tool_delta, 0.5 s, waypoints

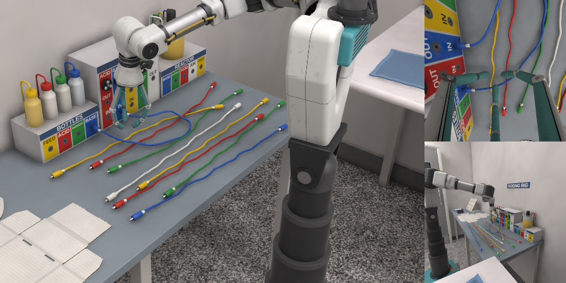R -221 947 1515, -9 99 6, 36 9 -93, 29, tips 0 -21 199, 18 10 199, -18 10 200. Base. Camera 1795, 2 55 83, 100 -3 0

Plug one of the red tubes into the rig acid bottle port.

R472551511489503434501t500500500i500500500m500500500
